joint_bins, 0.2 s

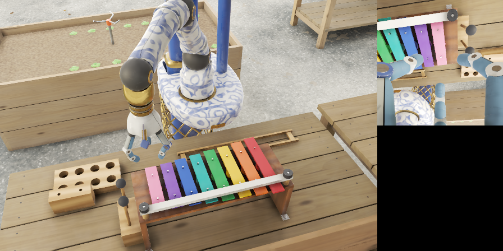R joints 29 31 -2 67 1 82 96, 517 -273 367, 0 0 -100, -61 -79 0, 59, tips 0 -38 147, 33 19 146, -33 19 146. Torso joints 541. Base. Camera 1171 -316 1040, -72 18 -67, 26 96 -3

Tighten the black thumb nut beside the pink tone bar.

done
